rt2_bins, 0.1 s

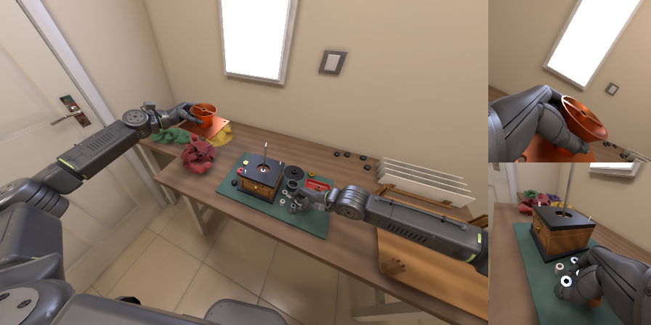R 469 -108 46, -16 41 -90, 93 36 0, 8, tips 13 25 104, 13 54 105, 5 36 62, -9 33 55, -18 33 50. L 626 250 291, 15 -96 -23, -98 -12 -15, 62, tips 12 1 105, 17 -81 107, 3 -67 106, -10 -71 102, -24 -88 85. Base. Camera 135 15 573, 70 12 -70, 18 -98 0

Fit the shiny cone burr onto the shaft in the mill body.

0 128 128 128 128 128 128 255 128 129 127 128 128 128 128 128 128 128 128 128 128 128 128 128 128 128 128 128 128 104 128 128 128 128 128 128 128 128 128 128 128 128 128 128 128 128 128 128
